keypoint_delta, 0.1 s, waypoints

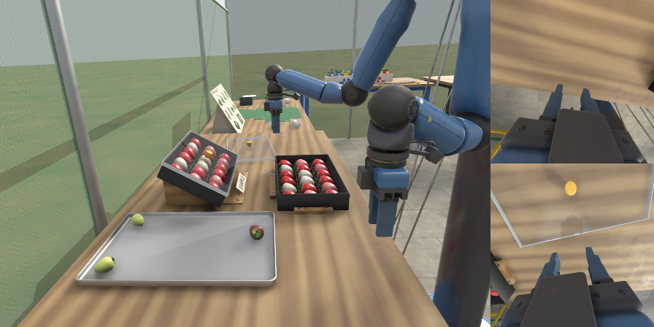R 112 332 1351, 0 100 0, 0 0 100, 52. L 242 331 551, 0 100 0, 7 0 100, 36. Base. Camera 421, -2 34 94, 100 5 0

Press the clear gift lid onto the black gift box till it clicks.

R402519516501501501497501501 L499500500501500501502500501 B500500500
